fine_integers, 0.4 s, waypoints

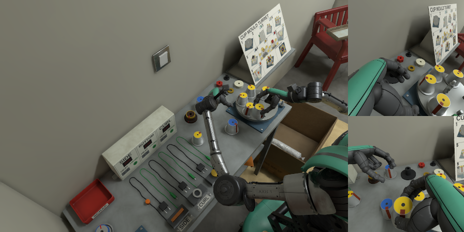R 420 12 178, 20 61 -77, 95 -31 -1, 36, tips 15 21 124, 23 70 125, 5 72 125, -10 42 56, -22 41 51. L 553 72 164, -25 -66 -71, -94 35 0, 54, tips 15 -12 125, 24 -81 126, 7 -81 125, -10 -40 66, -22 -39 59. Base. Camera 49 647 1000, 55 -30 -78, -58 -81 -10
41989,1160,17830,-21248,-15368,-7701,3554,1503,2064,12436,2334,7007,12518,542,7230,12498,-1035,4154,5636,-2182,4122,5118,55331,7201,16433,13840,-20064,5743,5434,1496,-1176,12456,2365,-8076,12558,666,-8143,12503,-1003,-4021,6568,-2163,-3937,5931,0,0,0

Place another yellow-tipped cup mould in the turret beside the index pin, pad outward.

43521,-6298,21351,-23441,-12863,-8555,2064,1791,5125,11454,2166,5479,12094,535,5668,11981,-1045,4264,5577,-2126,4081,5149,55300,7178,16419,13844,-20068,5740,5433,1502,-1114,12456,2363,-8092,12559,663,-8147,12498,-1006,-4032,6580,-2116,-3968,5843,-8,0,-5
